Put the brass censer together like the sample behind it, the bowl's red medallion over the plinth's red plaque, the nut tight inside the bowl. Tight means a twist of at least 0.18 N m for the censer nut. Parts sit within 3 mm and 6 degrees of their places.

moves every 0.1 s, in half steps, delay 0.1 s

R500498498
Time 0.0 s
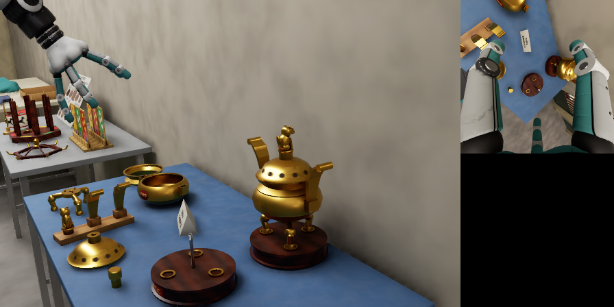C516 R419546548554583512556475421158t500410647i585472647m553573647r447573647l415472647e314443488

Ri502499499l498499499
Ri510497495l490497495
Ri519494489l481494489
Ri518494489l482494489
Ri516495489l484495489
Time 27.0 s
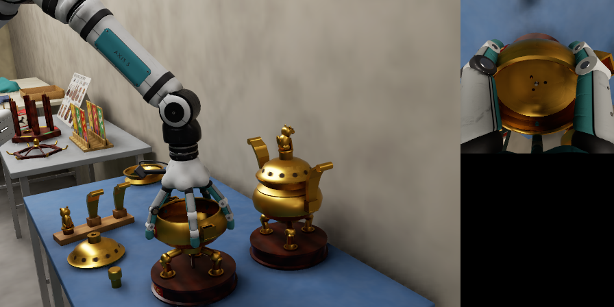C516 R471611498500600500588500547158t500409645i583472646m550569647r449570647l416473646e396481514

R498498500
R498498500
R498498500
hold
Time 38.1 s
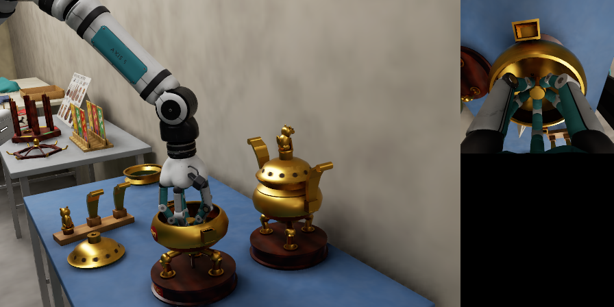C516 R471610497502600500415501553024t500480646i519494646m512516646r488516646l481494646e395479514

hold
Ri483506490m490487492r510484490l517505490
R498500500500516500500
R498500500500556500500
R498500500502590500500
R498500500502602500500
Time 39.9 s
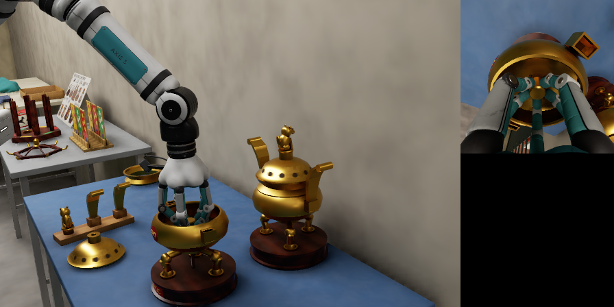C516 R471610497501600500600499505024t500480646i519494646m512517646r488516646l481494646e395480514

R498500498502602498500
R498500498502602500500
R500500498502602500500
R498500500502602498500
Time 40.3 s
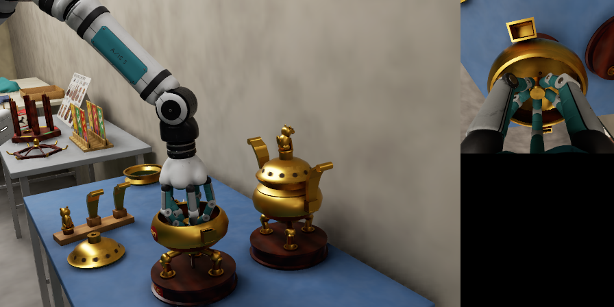C516 R471610497501600500568499426024t500480646i519494646m512517646r488516646l481494646e396480514

R498500500502602498500
R498500498502602500500
R498500498502604500500
R498500498502604500500
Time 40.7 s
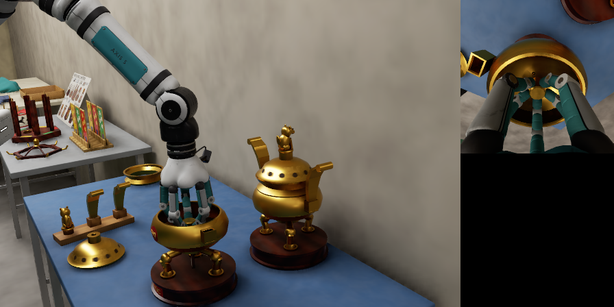C516 R471610497501600500496500400024t500480646i519494646m512517646r488516646l481494646e396480514

R498500498502602500500
R498500498502602498500
R498500498502602498500
R498500498502602500500
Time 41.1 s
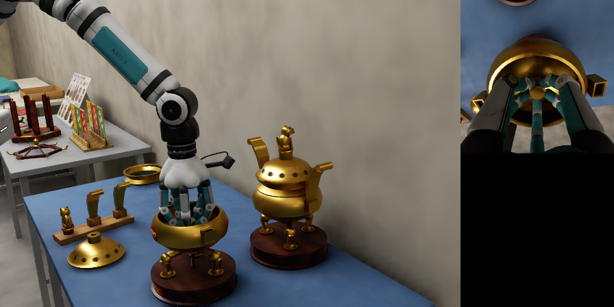C516 R471610497502600500434501425024t500480646i519494646m512517646r488516646l481494646e395480514

R498500500502602500500
R498500500502598500500
R498500500500564500500
R498500500500524500500
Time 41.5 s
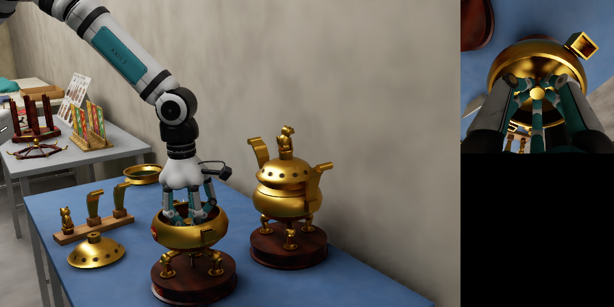C516 R471610497502600500400502498024t500480646i519494646m512517646r488516646l481494646e396480514

hold
hold
R498498500500500500500
hold
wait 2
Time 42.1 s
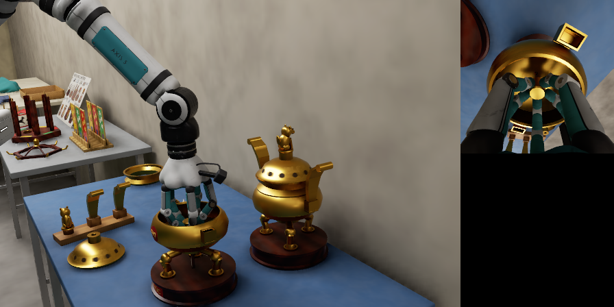C516 R471610497502600500400502503024t500480646i519494646m512517646r488516646l481494646e396480514

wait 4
R498500500500498500500t500509496i487504493m492490494r508488493l513503494
R498502500500496500500t500503499i495501498m497497498r503496498l504501498
R498502500500490498500t500499500i501500500m501500500r500501500l499500500
R498502500500480498500m501500500
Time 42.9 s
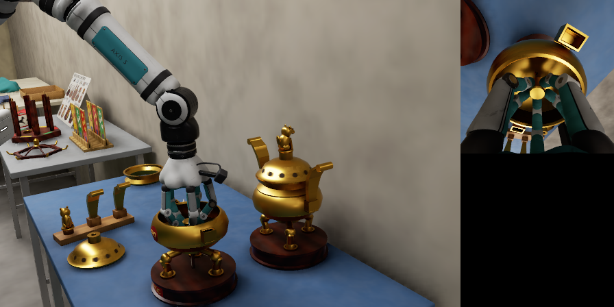C516 R471610497502600500400502501025t500480647i520494646m512517646r488517647l480493646e396480514

R498502500498446500500t500499500m501500500r500501500
R498500498498412500500i500499500m501500500r500501500l499500500
R498498500498398500500t500497500i502498500m502502500r499502500l497499500
R498498500498396500500t500495499i504498499m502504499r497503499l496499499
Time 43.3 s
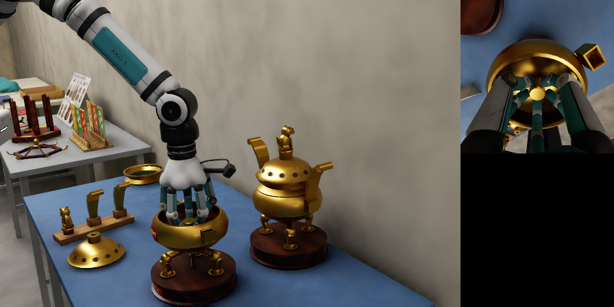C516 R471610497502600500416501445030t500477647i521493647m514519647r487519647l478493647e396480514

R498498500498394500500t500496499m502503499r498503499
R498498498498394500500t500498500i503499500m501502500r498502500l498499500
R498498498498394500500
R498498498500394500500l499500501
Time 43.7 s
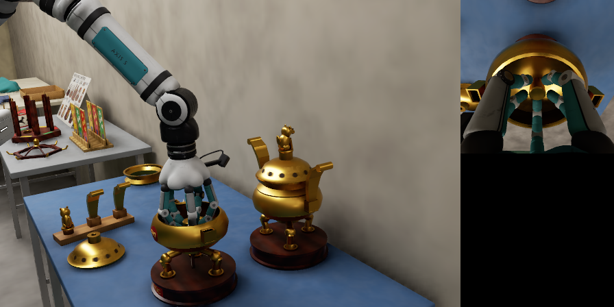C516 R471610497502600500472500404037t500474646i525492646m515521646r484521646l475492646e396480514

R498498500500394500500
R498498500498396500500
R498498500498396500500m501500500
R498498500498394500500
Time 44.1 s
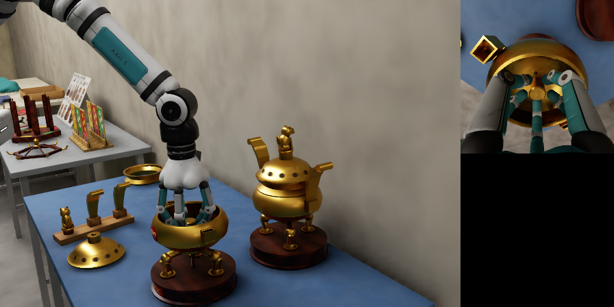C516 R471610497502600500549499413037t500474646i525492646m515522646r484521647l474492647e396480514

R498498498498394500500
R498498500498394500500
R500498500498394500500
R500498500498394500500
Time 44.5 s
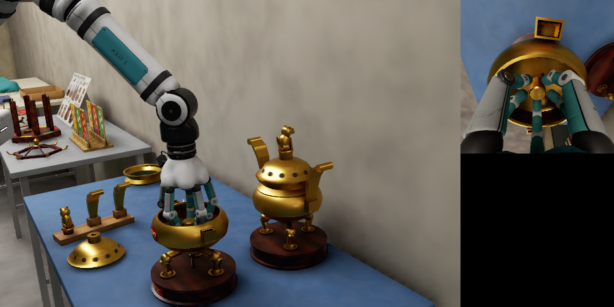C516 R471610497502600500597498476037t500474646i525492646m516522646r484521647l474492647e396480514

R498500500498396500500
R498498500500396500500
R498498498500394500500
R498498498498394498500
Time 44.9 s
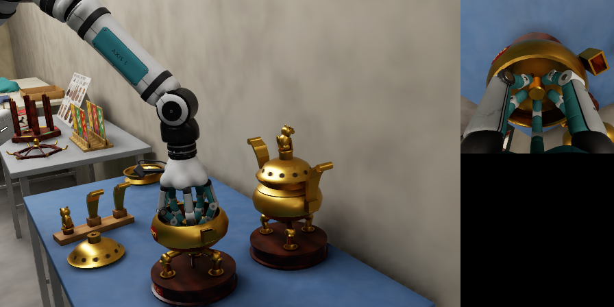C516 R471610497502600500579499561037t500474646i525492646m516522646r484521647l474492647e396480514

R498498500498394498500
R498498500498394500500
R498498500498394500500
R498498500498396500500
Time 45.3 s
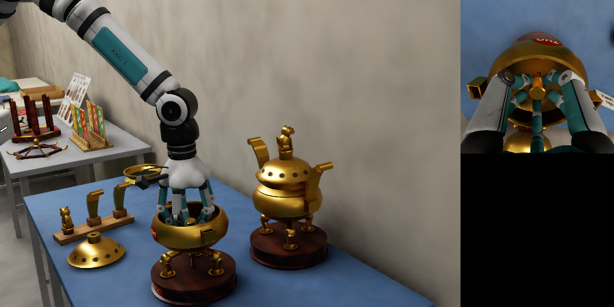C516 R471610497502600500520499598037t500474646i525492646m516522646r484521647l474492647e396480514

R498498498498396498500
R498498498498394498500
R498498500498394500500
R498498500498402500500
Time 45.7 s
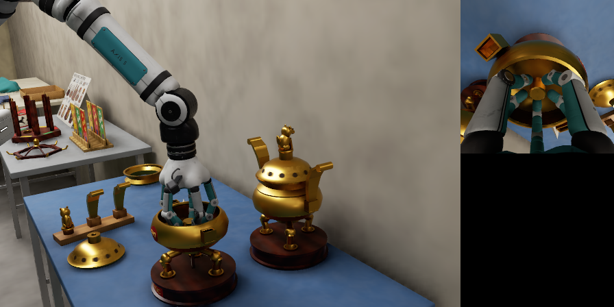C516 R471610497502600500443501582037t500474646i525492646m516522646r484521647l474492647e396480514

R498500500498440500500
R498498500500480500500
R498498500
R498498498500500498500
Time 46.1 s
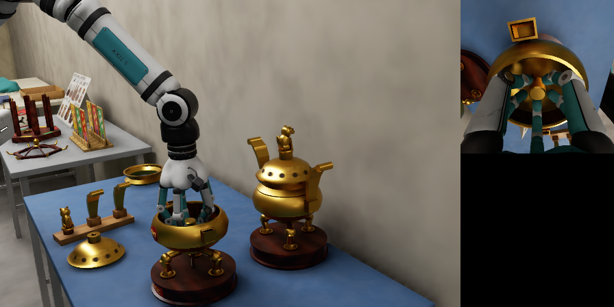C516 R471610497501600500417501556037t500474646i525492646m516522646r484521647l474492647e396480514

hold
hold
R498498500500502500500t500501500i499500500m499499500r501499500l502500500
R498498500500506500500t500504500i496501500m497497500r503496500l505501500
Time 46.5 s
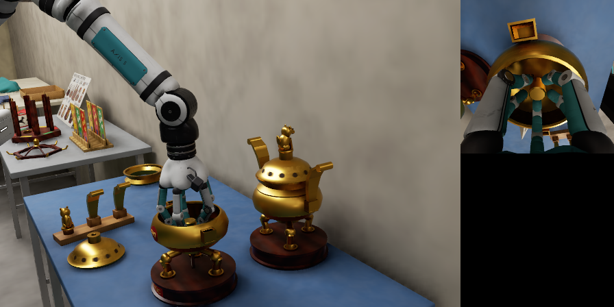C516 R471610497502600500417502556037t500474646i525492646m516522646r484521647l475492647e396480514

R498498500500514500500t500504500i493503500m495494500l505502500
R498498500500528500500t500505500i496502500m497497500r503496500l505502500
R498498500502560500500t500504500i496502500m497496500r503496500l505502500
R498498500502588500500t500505500i501500500m500501500r501500500l501500500
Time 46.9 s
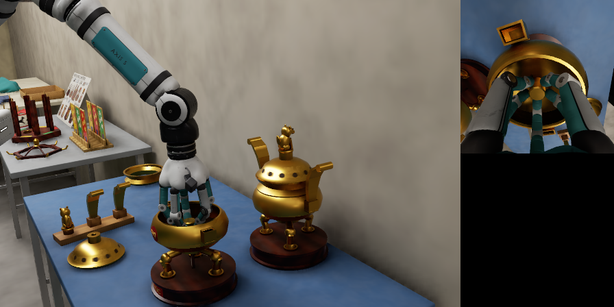C516 R471610497502600500429502570028t500478647i521493647m513518647r487518647l479494647e396480514

R498498498502602500500t500503498i495502497m497496497r503496497l505501497
R498500500502604500500t500507495i488504493m492490493r507490493l512503493
R498500500502604500500t500511493i482506490m488484490r510484490l518505490
R498498500502604500500l517505490
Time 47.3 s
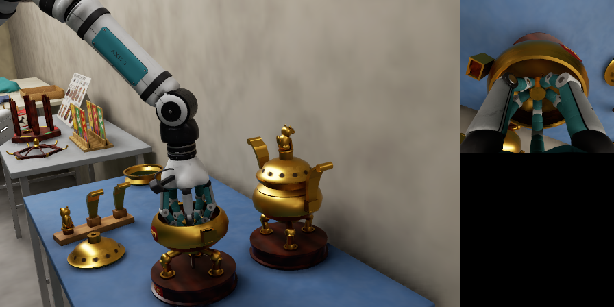C516 R471611497502600500497500600025t500480646i520493646m513517646r488517646l481494646e396480514

R498496500502606500500
R498496500502606500500
R498496500502604500500
R498496500504604500500
